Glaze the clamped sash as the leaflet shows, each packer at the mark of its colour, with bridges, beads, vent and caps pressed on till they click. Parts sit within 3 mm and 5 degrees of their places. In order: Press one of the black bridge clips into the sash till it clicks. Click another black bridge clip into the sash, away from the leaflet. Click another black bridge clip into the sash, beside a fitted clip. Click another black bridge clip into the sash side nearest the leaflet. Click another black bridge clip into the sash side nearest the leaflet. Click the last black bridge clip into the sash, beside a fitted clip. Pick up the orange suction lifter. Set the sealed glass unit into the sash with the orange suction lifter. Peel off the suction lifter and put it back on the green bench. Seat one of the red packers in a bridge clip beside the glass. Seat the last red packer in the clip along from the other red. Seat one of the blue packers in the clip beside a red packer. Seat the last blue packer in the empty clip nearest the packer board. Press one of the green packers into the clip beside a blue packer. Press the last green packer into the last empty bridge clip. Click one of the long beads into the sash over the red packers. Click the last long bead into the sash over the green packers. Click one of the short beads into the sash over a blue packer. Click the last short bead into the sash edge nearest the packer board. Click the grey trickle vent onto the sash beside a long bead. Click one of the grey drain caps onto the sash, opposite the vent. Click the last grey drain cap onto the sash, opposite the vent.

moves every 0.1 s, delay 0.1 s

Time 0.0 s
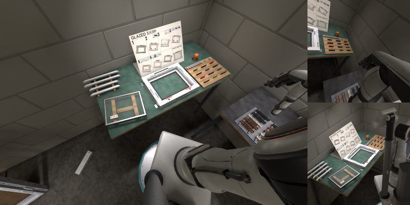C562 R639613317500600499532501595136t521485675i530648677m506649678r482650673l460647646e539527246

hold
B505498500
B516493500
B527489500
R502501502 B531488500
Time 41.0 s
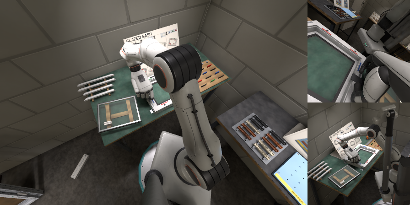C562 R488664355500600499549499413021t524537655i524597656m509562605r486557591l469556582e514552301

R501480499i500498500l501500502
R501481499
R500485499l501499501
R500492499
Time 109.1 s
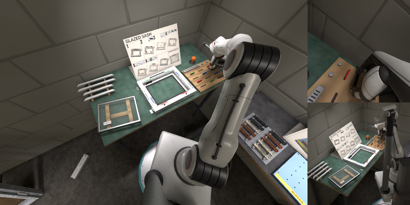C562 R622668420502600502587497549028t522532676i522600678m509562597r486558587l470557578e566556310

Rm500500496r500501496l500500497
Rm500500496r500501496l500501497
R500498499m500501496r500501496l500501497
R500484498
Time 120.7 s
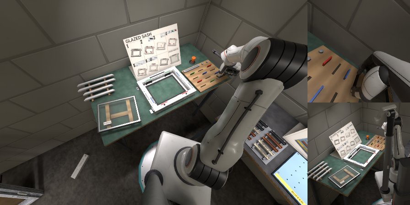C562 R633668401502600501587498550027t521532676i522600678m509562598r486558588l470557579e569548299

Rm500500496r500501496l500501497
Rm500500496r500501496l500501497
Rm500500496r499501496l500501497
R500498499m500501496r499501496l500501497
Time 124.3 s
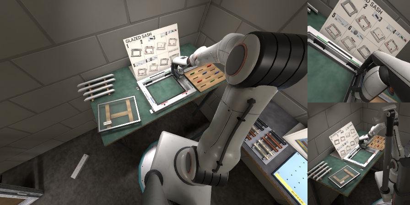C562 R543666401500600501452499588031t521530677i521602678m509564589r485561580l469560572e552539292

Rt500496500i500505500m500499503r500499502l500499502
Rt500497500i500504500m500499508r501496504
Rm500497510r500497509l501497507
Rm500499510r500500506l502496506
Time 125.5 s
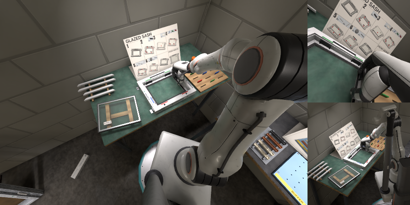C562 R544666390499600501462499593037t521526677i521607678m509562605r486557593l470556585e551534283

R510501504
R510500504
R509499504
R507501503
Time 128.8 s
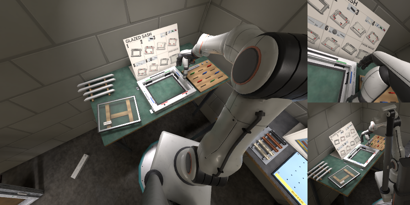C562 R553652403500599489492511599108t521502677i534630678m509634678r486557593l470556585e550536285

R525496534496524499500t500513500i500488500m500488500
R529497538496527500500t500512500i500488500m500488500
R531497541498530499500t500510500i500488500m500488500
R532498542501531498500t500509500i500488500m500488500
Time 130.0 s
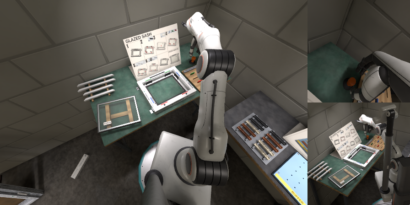C562 R585652447499600500587501549058t522526677i534606678m509606678r486557593l470555584e551571323

Ri500501500m500501500
R500500499
R501502500t500503500i500497500m500497500
R501513499t500505500i500498500m500498500r500500499l501500499
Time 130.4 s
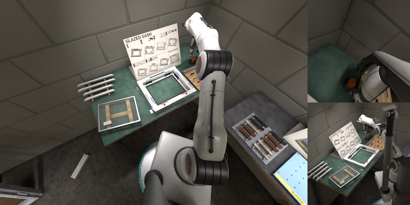C562 R586653447500600500587500549058t522526676i534606678m509606678r486557594l469555585e551571324

R501523499t501514498i500494499m500494498r500500496l501501496
R502527499t500503500i500496500m500496500r500499500l501500500
R502522500501501500500t500502500i500498500m500498500r500500501l500500501
R501513499t500511498i499494499m499494499r500500499l500500499
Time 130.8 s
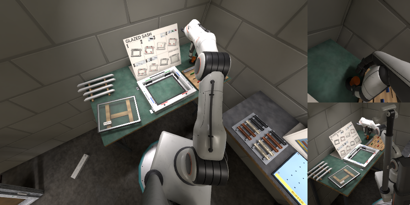C562 R586664447500600500587500549046t522534676i534601678m509601677r486557593l470556584e551574326

Rt499502501i500497501m500497501r500500501l500500501
Rt499501501i500497501m500497501
Rt499499502i501498501m500498502
Rt500503500i500494500m500495500
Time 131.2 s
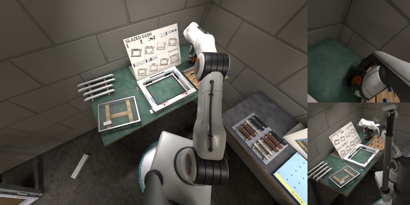C562 R586665447500600500588500548038t521537677i533597678m509597678r486557594l470556585e551575326

Rt500505500i500494500m500495500
Rt500505500i500494500m500494500
Rt500504500i500494500m500495500
Rt500499500i500494500m500494500
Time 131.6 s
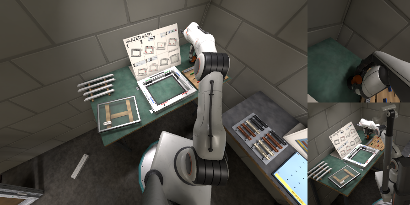C562 R586664447500600500588500548027t521542677i534590679m509591679r486557594l470556585e551575326

Rt500502499i500498499m500498499
Rt501518495i499493497m500493496r500501497l500500498
Rt503533489i498488495m499488494r500500496l501500496
Rt504539485i497483494m499483492r500500496l501501496
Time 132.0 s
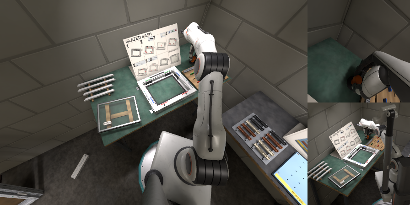C562 R586665447500600500588500548024t521543676i534587678m509590678r486557591l470556583e551575326

R500494499t504537486r500500496l501501496
R500480499t504535487m499482492r500500496l501501496
R499465497t503532489i497484495m500484493r500500496
R493456491500502500500t503526492i498487496m500486495r500501496l500501497
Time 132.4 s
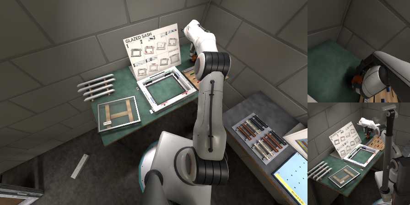C562 R586657447500600501588500548023t521544676i534587678m508590678r486557586l470557578e551572324

R484460483500505500500t503525492i498488496m500487495r500501496l500501497
R470474472499510500500t503527492i498487496m499486495r499501496l500501497
R459488462499513500500t503531489i497485495m499484493r499501496l500501497
R453498457499514500500t504534488i497483495m499483493
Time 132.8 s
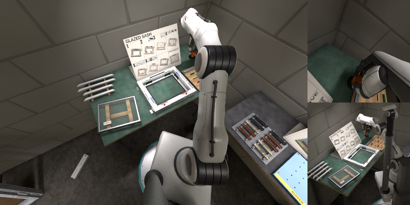C562 R573645437500600502593499536023t521544676i534588678m508590678r486558582l469558574e545560316

R453500456499515501500t504535486i497482494m499482492r500502498l500501498
R453501457498516501500
R454501457497515500500m500482492r500502499
R453501456497515500500
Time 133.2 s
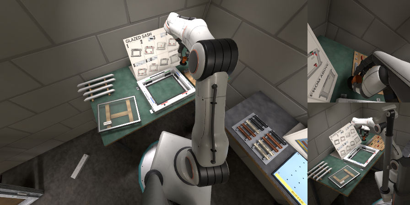C562 R552645418501600502599499514022t522545676i534587678m508590678r486560580l469559572e536552308

R453500456498515501500
R453501457498515501500
R453501456498515501500
R454501457498515501500
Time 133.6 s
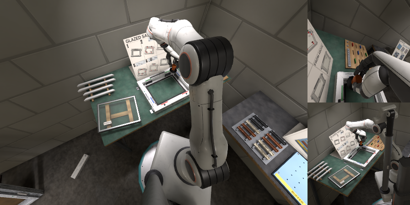C562 R532645400501600502600499491022t522545676i534587678m509590678r486560579l469559572e528548302

R453500456498515501500
R453501456498515501500
R452501455498516501500
R452501456498516501500
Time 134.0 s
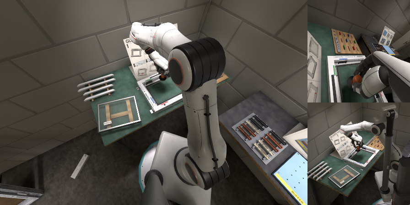C562 R511645382501600502595500469022t522545676i534587678m509590678r486560579l469559572e521547297

R453501457498515502500
R454500457498515502500
R453500456498515501500
R453500456498515501500
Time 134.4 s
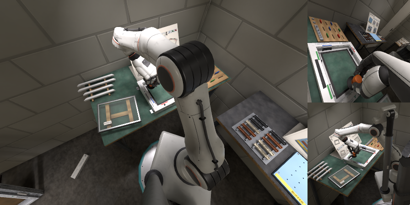C562 R490645363501600502585500448022t522545676i534587678m509590678r486560579l469559572e514547293

R454501457498515501500
R453500456498515502500
R454500457499515502500
R453500457499515501500
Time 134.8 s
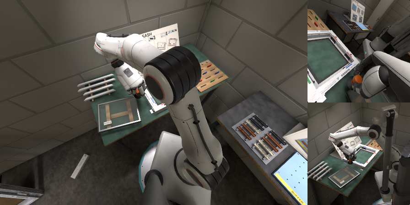C562 R469645345501600502571501430022t522545676i534587678m509590678r486560579l469559572e508548290

R453500457498515501500
R455501458499515502500
R458501460499514502500
R468502470499510502500
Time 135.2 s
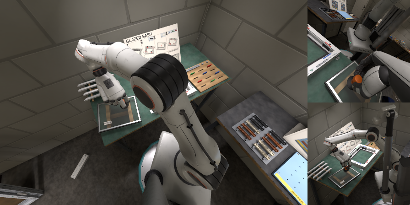C562 R450645327502600502554500416022t522545676i534587678m509590678r486560579l469559572e501550286

R478503479499507502500
R491501490
R498500496499501502500
hold
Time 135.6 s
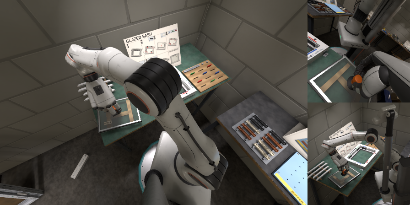C562 R444646322501600501549501413022t522545676i534587678m509590678r486560579l469559572e500550285

Rt503527491i497485495m499485494r499501499
R500501501t502524493i497487496m499487495
R500509502499500498500
R499516502498500496500i497487495
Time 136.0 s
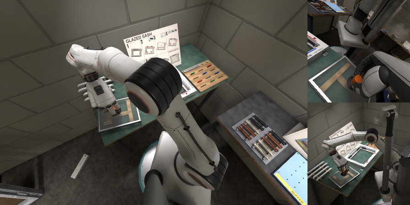C562 R443648322501600500549500413023t521544676i534587678m508590678r485561579l469559572e498551286

R499516501t503527491i497486495m500486494
R501510501t503525492i498487496m500487495
R502506500t503527491i498486495
Rt503530490i497485495m500485494
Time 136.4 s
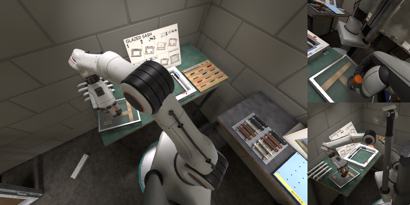C562 R443652323504600499549497413022t522544676i534587678m508590678r485561579l469559572e496554288

Rt504534488i497483494m500483493
Rt504535487i497482494
R502503500
R502491500
R503479500501499500500
R506468502501494500500
R510467504500489500500
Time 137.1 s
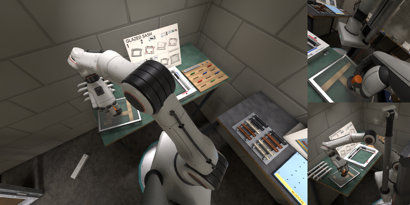C562 R444647323504600499550498414022t522544676i535587678m509590678r485561579l469559572e498552286

R515477508500483500500
R518489510500478499500
R519495511501477498500
R520496511501476498500
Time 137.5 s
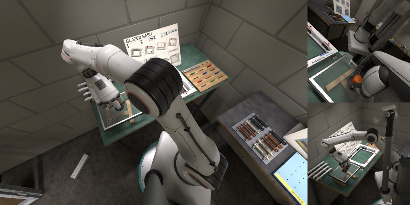C562 R450640327503600500572498431022t522544676i535587678m509590678r485561579l469559572e500549283

R521496512501476499500
R520496511501477499500
R520496512501477499500
R520495511501477499500
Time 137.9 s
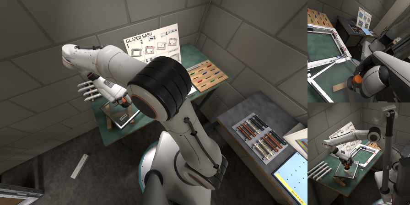C562 R459640332503600502592498461022t522544676i535587678m509590678r485561579l469559572e504544279

R520495511501476499500
R520495512501476499500
R520495512501477499500
R521495512501477499500
